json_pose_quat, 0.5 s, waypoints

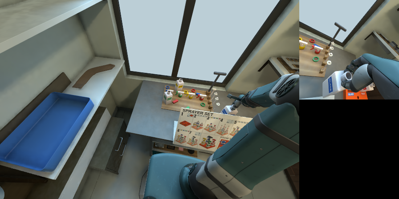R 506 -270 262, 0 0 -100, 84 -54 0, 17, tips 15 30 124, 25 62 126, 6 62 125. Base. Camera 13 187 855, 60 11 -79, 19 -98 0
{"arm": {"position": [0.506, -0.270, 0.262], "rotation": [0.002, -0.879, -0.478, 0.000], "gripper": 0.017, "thumb": [0.015, 0.030, 0.124], "index": [0.025, 0.062, 0.126], "middle": [0.006, 0.062, 0.125]}, "base": [0.000, 0.000, 0.000]}

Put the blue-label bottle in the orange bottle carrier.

{"arm": {"position": [0.510, -0.463, 0.201], "rotation": [-0.001, -0.930, -0.366, 0.000], "gripper": 0.002, "thumb": [0.018, 0.046, 0.119], "index": [0.022, 0.052, 0.122], "middle": [0.006, 0.054, 0.122]}}
